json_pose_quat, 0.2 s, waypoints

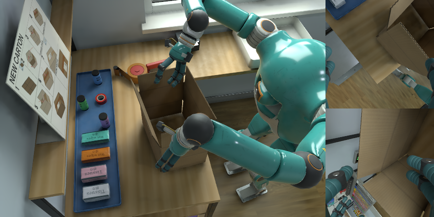R 553 -95 384, 60 30 -75, -70 -28 -66, 75, tips 0 -47 145, 12 45 147, -12 46 147. L 613 164 379, 12 -36 -93, -74 -66 16, 126, tips 0 74 145, 12 -74 146, -12 -73 147. Base. Camera 756 544 1144, -17 -56 -81, -95 31 -2
{"right": {"position": [0.553, -0.095, 0.384], "rotation": [0.308, -0.779, 0.517, -0.178], "gripper": 0.075, "thumb": [0.000, -0.047, 0.145], "index": [0.012, 0.045, 0.147], "middle": [-0.012, 0.046, 0.147]}, "left": {"position": [0.613, 0.164, 0.379], "rotation": [0.142, 0.901, -0.390, 0.128], "gripper": 0.126, "thumb": [0.000, 0.074, 0.145], "index": [0.012, -0.074, 0.146], "middle": [-0.012, -0.073, 0.147]}, "base": [0.000, 0.000, 0.000]}

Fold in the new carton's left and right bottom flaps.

{"right": {"position": [0.565, -0.110, 0.384], "rotation": [0.430, -0.698, 0.542, -0.184], "gripper": 0.076}, "left": {"position": [0.606, 0.148, 0.379], "rotation": [0.155, 0.901, -0.378, 0.145], "thumb": [0.000, 0.075, 0.145], "middle": [-0.012, -0.074, 0.146]}}
